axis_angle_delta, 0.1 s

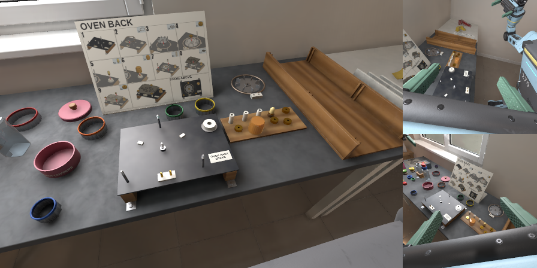R 357 -388 1274, 75 53 -39, 65 -69 32, 110. L 498 208 1220, 0 -95 -33, -100 0 0, 110. Base. Head -14 49. Camera 198 -19 1284, 64 -16 -75, -25 -97 0

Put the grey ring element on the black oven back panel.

right position: 1.8 -0.5 -0.6; rotation: 0.81 0.48 -0.33 4.5
left position: 0.0 0.0 0.0
base: 0.0 0.0 0.0
